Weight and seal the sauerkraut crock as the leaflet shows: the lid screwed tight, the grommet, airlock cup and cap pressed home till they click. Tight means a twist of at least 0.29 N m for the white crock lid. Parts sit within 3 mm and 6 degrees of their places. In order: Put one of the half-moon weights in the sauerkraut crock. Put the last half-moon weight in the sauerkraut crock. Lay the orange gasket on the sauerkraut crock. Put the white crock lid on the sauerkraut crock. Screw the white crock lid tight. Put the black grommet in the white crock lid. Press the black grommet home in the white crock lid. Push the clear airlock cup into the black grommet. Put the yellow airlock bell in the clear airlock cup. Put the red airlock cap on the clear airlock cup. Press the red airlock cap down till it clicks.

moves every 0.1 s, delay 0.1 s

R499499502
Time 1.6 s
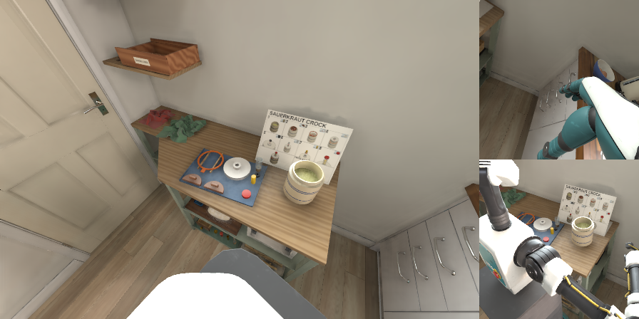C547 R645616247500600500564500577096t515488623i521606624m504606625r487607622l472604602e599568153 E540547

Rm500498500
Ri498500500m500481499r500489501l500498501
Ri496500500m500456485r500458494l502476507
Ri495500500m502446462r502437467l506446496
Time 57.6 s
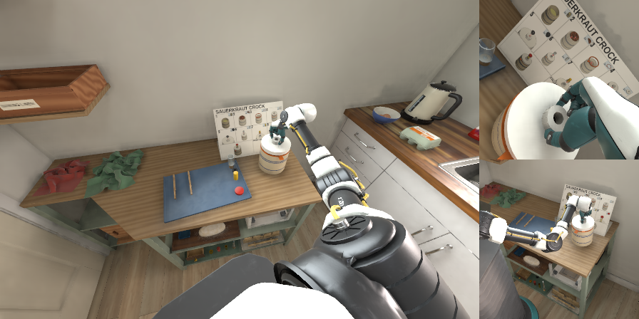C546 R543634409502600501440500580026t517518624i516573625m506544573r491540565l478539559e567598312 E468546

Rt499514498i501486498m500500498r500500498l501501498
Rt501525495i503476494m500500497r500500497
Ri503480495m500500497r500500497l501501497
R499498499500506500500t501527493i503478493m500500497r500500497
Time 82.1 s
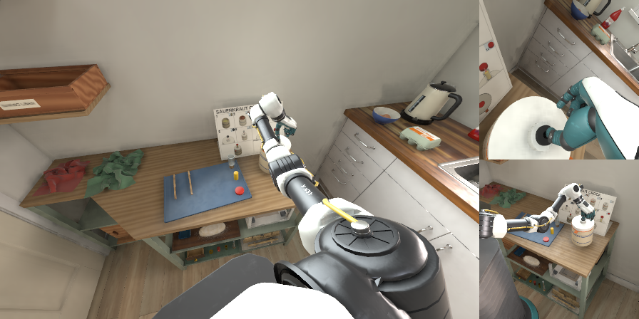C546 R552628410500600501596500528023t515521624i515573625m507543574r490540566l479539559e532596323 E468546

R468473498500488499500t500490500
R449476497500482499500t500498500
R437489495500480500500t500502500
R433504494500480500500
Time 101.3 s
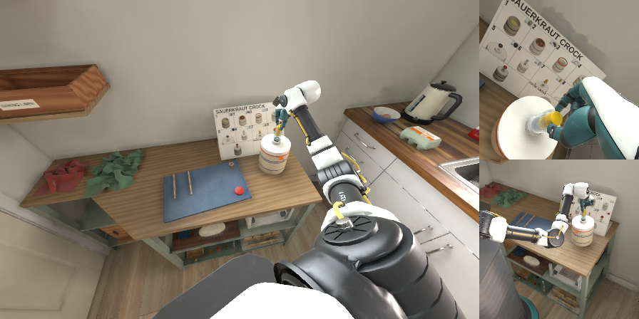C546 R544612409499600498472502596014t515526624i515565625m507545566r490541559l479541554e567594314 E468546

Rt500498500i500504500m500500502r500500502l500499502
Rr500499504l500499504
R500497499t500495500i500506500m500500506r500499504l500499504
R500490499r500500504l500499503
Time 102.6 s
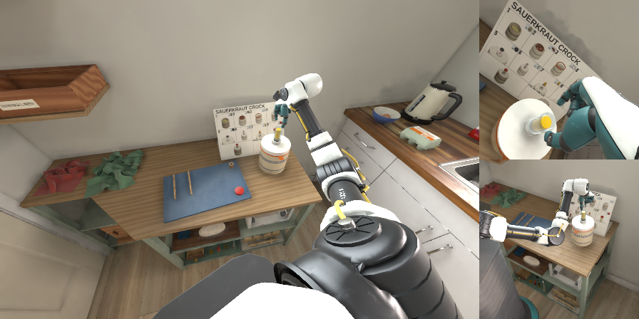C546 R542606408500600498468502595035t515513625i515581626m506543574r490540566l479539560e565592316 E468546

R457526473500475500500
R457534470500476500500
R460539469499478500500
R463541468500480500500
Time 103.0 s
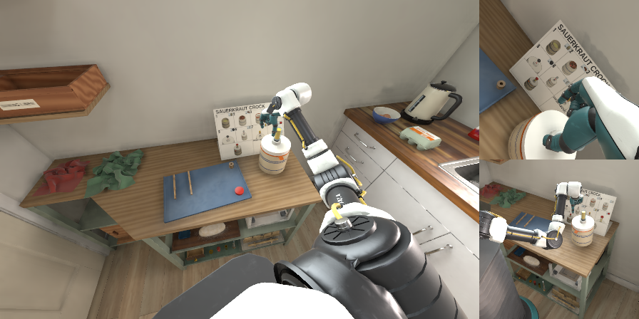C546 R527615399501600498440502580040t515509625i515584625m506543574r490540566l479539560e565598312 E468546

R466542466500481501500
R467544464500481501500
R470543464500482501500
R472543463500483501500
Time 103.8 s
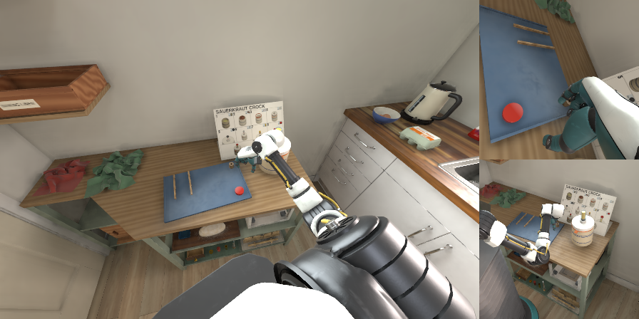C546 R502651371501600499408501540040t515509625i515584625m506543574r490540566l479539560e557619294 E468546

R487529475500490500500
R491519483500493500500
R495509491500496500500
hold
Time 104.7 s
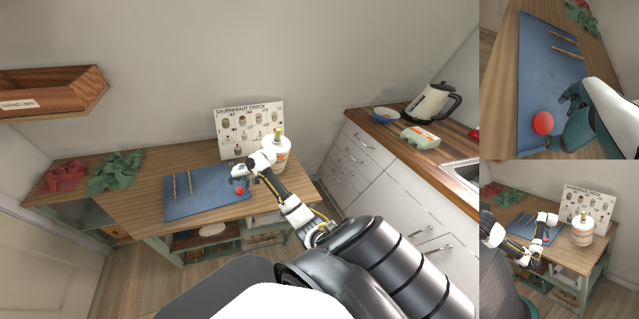C546 R496665361501600500403501524040t515509625i515584625m506543574r490540566l479539560e552625286 E468546

R500519500
R500518499
R500515499
R500509499
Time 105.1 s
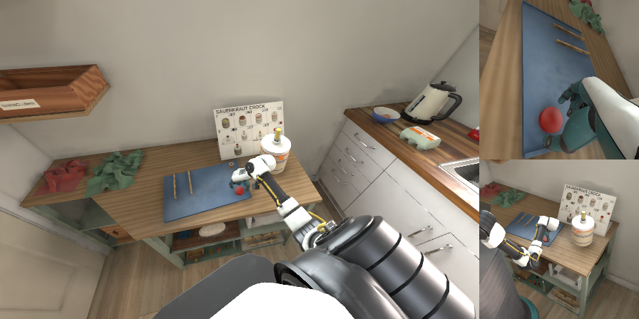C546 R496674361500600499403500524040t515509625i515584625m506543574r490540566l479539560e550626284 E468546

hold
hold
R499498499t500505500i500494500
Rt500511500i500488500
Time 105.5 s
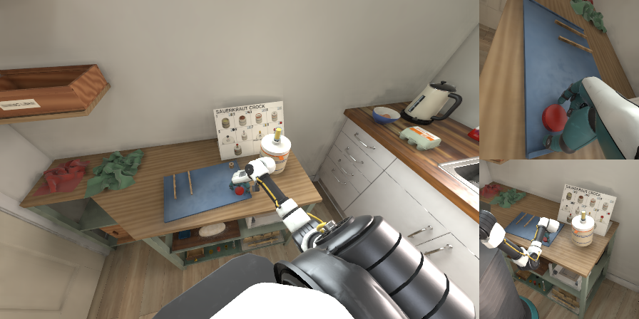C546 R496677361500600500403500524040t515509625i515584626m506543574r490540566l479539560e550627284 E468546

Rt500511500i500488500
Rt500510500i500495500
Rt500500499i500497499
Rt501505498i501491498m500500498r500500498l500500498
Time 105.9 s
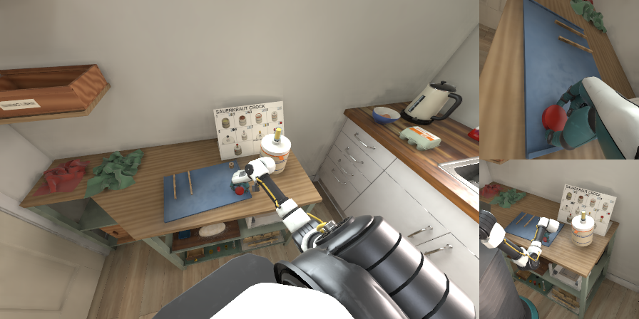C546 R496677361500600500403500524027t515518625i515576626m506543574r490540566l479539560e549627284 E468546

Rt501511498i501485497m501500497r500500497
Rt501514498m501500497l500500497
Rt501515498i502486498m500500497r500500497
Rt501515498m500500497r500500497l501501498
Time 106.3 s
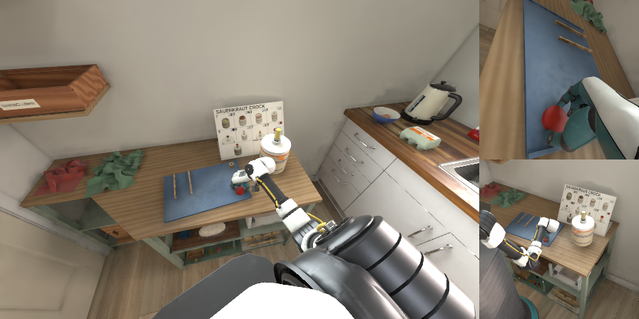C546 R496677361500600500403500524027t515517624i515573625m507543571r491540563l479539557e549627284 E468546

Rm500500497l501501498
Ri501485497m500500497r499500497l500501498
Rt500510499i500490498m500500497l500500498
Rt500506499i500494499m500500497r500501497l500500498
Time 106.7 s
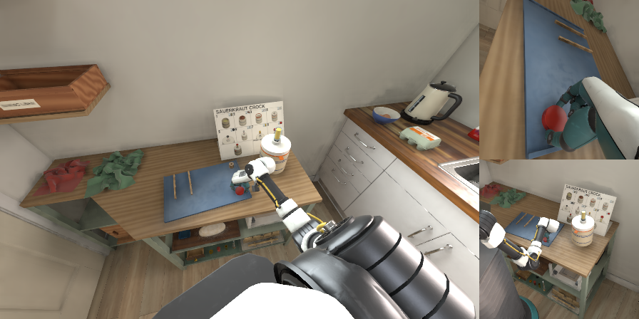C546 R496677361500600500403500524026t515517624i515573626m506543567r490540560l479540554e549627284 E468546

R500492500m500501498l500501498
R500480501r500502499
R503465506500503500500t501508499i501493499
R508453515500506500500t501510499i501491499
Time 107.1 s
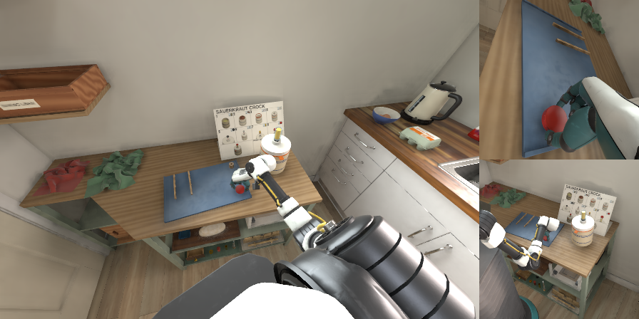C546 R496672361500600500403500524028t515516624i515573626m506544564r490542557l478541552e551626285 E468546

R514445524500509500500t501511499i501490498m500501499r499501499
R517442531500510500500t500512498i501488497l500500499
R520442533500511499500t500510499i501489498
R523443534500512499500t500509499i501491499
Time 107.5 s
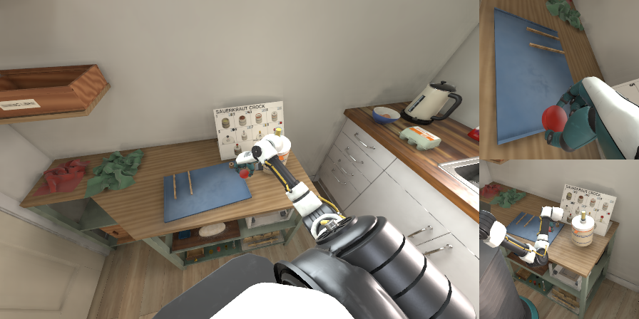C546 R502650372500600500407500536028t515517624i515573625m506545563r490543557l478541551e558619293 E468546

R525444533500513500500t500511498i501490498
R527444532500513500500t500512498i501488498
R529444532500514500500t501508499i501493499
R532446531500515500500t501509499i501491499
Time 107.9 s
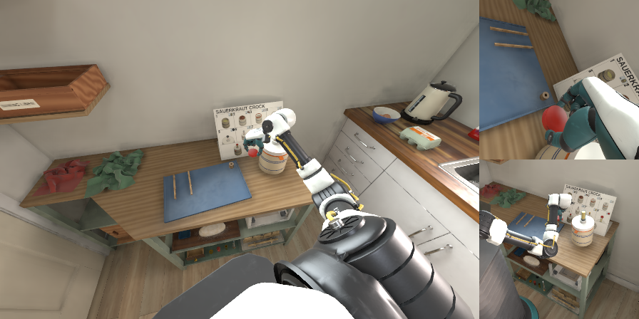C546 R513628385500600500415500552028t515517624i515573625m506545563r489543556l478541551e565607305 E468546

R536448531501516500500t501511499i502490498
R539451531501517500500t500512498i501488497
R542462530501519500500t500507499i501492499
R544477529501520500500i500493499
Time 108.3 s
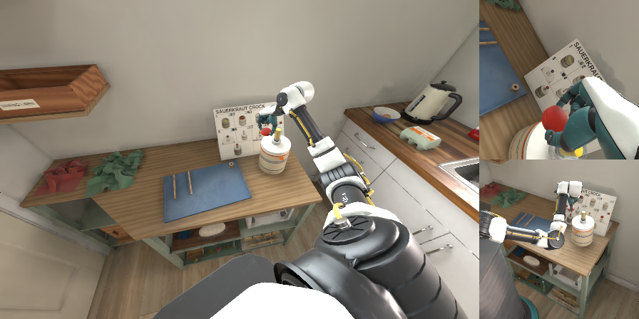C546 R528608398500600500429500570028t515517624i515573625m506545563r489543556l478541551e569594313 E468546

R540493526501518499500t500509499i501492499
R530504519500514499500t500511499i501490498
R516507510500508499500t501512498i502488498
R506504503t501514498i502487497
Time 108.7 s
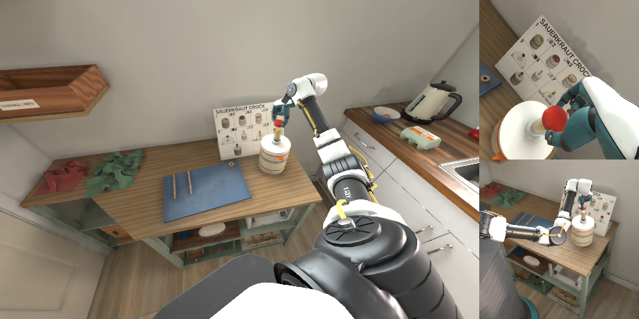C546 R542607408500600500447500585028t515517624i515573625m506545563r489543556l478541551e569589316 E468546

Rt501515498i501485497
Rm500500499
Rl500501500
R500499499t500508499i501492499r500501499
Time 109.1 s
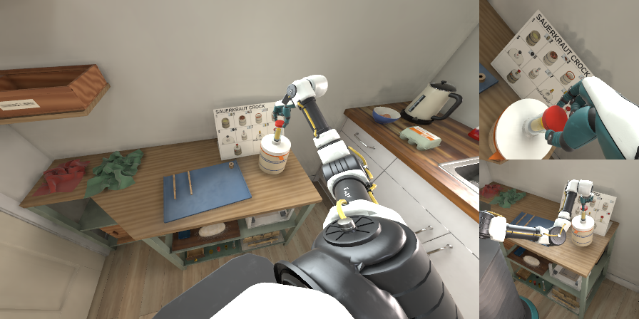C546 R543608409500600500448500585027t515517624i514573625m506545563r489543556l478541551e569590316 E468546

R499505498t500506499i501494499m500500501
R498512498501500501500m500499502r500500501l501499501
R498515497r500499501
R500512498t500508499i501493499r500499501
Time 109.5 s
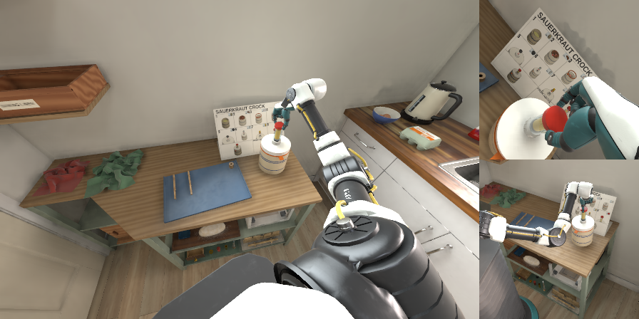C546 R543611408500600501448499585028t515516624i515573625m506545564r490543557l478541552e570591315 E468546

R500505498t501510499i502491499
Rt501511498i502490498m500500499r500500499
Rt501512498i501488498m500501499l500501499
R499498499t501513498i501487497r500501499
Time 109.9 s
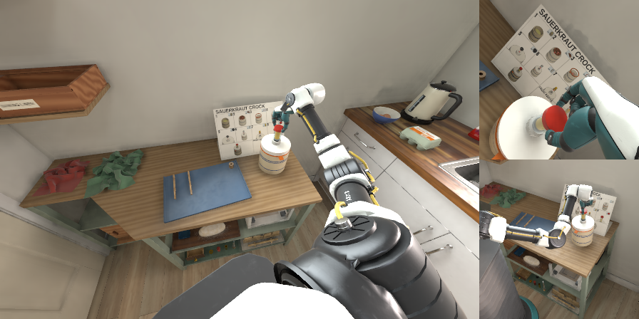C546 R543614408500600501448499585027t515517624i516573625m506544564r490542557l478541552e571592313 E468546

Rt501515498i501485497
Rt501507499i501493499
Rt500500499i501500500r500499500l500499501
Rt500498500i501502500
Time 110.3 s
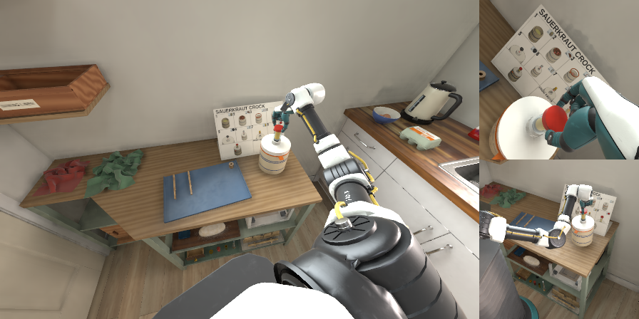C546 R543614408500600501448499585028t515517624i515573625m506545563r490543556l478542551e570592314 E468546

Rt500496500i500504500
Rt500495500i499507500m500499503r500499502l501500501
Rt500497500m500499505l501498503
Rt500499500m500500506r500499506l501498505
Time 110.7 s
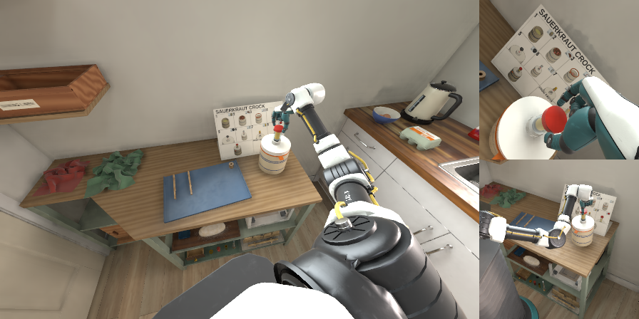C546 R543614408499600501448499585035t515512624i515579626m506544565r490542558l478541552e570592314 E468546

Rm500500506r500499504
R499494499m500499505l501500503
R498487501m500499504r500500502l500500503
R496485507r500500502l500500502
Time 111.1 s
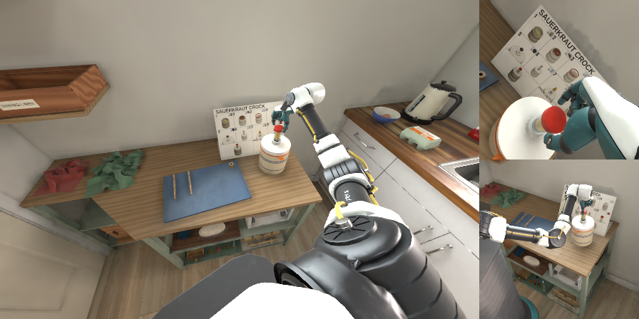C546 R543613409499600501448499585036t515512624i515581625m506544573r490540562l479539557e570592314 E468546

R492491515r500500502l500500502
R489497519499500500500r500500502
R490500516
R494501509
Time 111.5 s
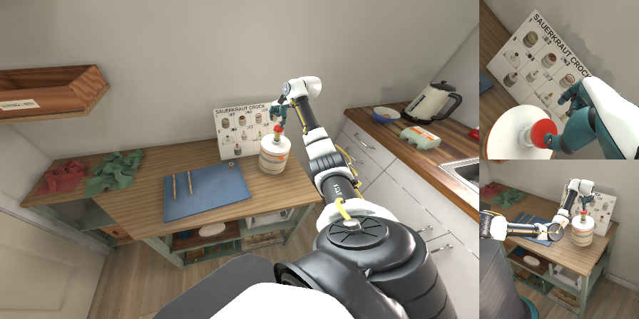C546 R540610415499600500448499585036t515512624i515581625m506543574r490540565l478539560e560590320 E468546

R498503502r500500501
R500503498
R500504498
R500504498
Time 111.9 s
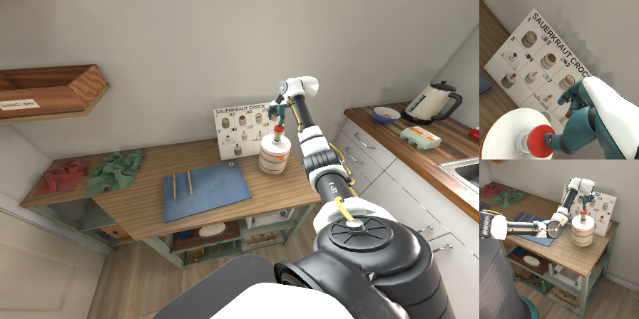C546 R539611417499600500448500585035t515512624i515581625m506543574r490540566l478539560e556590322 E468546

Rt500500501
R500504499
hold
R500504499500500500500
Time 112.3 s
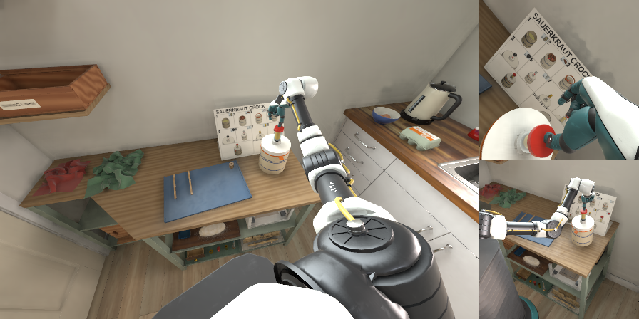C546 R539612417500600500448500585035t515513624i515581625m506543574r490540566l478539560e556590322 E468546

Rt500499500
hold
R499505498
hold
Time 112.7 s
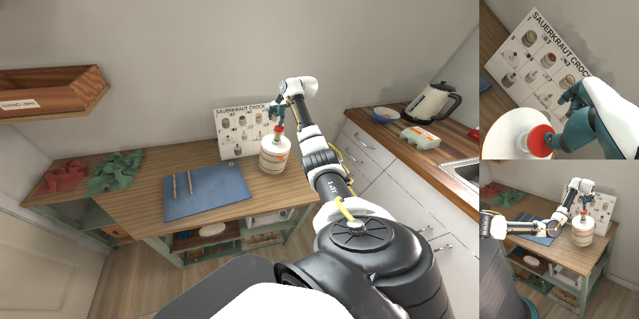C546 R539612417500600500448500585035t515513624i515581625m506543574r490540566l478539560e556589323 E468546

hold
hold
R500493498
R500480497
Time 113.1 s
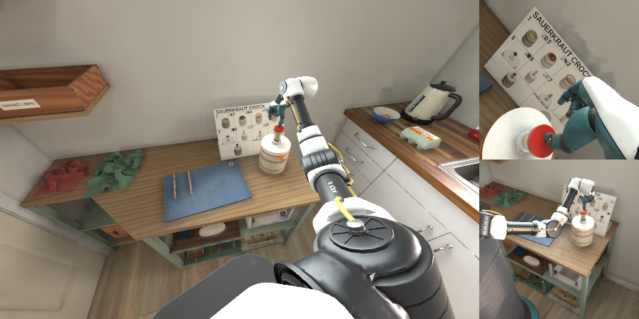C546 R539612417500600499448500585035t515513624i515581625m506543574r490540566l478539560e556590322 E468546

R500468489
R500465476
R501468462
R501471455
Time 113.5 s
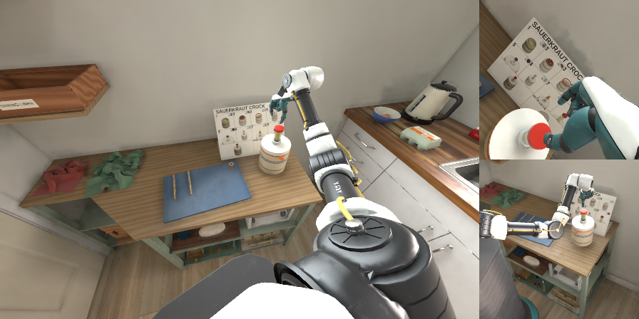C546 R539601411500600500448500585036t515512624i515581625m506543574r490540566l478539560e560588321 E468546

R501478459
R500485470
R498492485
hold
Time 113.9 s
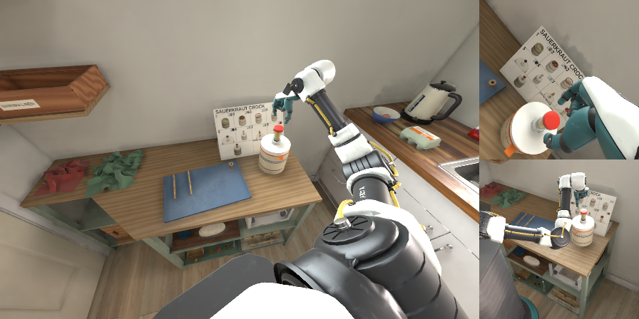C546 R540594397500600501448500586036t515512624i515581625m506543574r490540566l478539560e579583312 E468546

R498499499
hold
hold
hold
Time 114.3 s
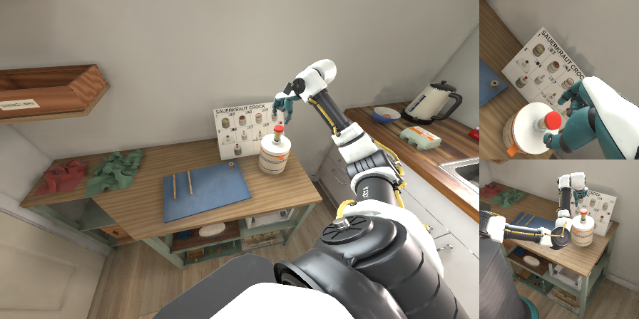C546 R539594397500600500448500585036t515512624i515581625m506543574r490540566l478539560e582581311 E468546

hold
hold
R499498499
hold
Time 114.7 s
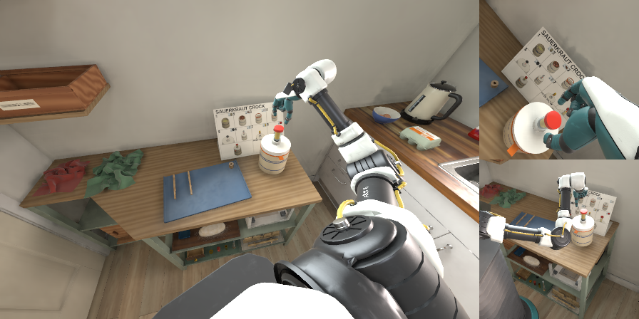C546 R539593397500600500448500585036t515512624i515581625m506543574r490540566l478539560e582581311 E468546

hold
hold
hold
hold
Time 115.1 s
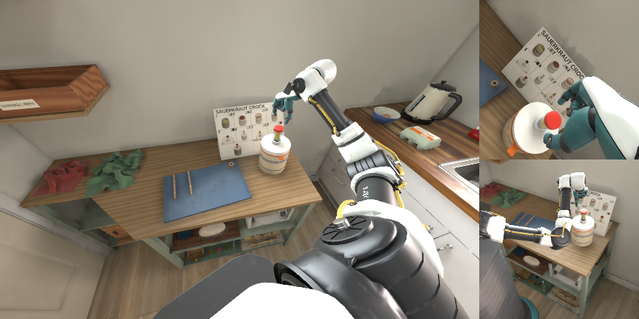C546 R539593397500600500448500585036t515512624i515581625m506543574r490540566l478539560e582581311 E468546

done
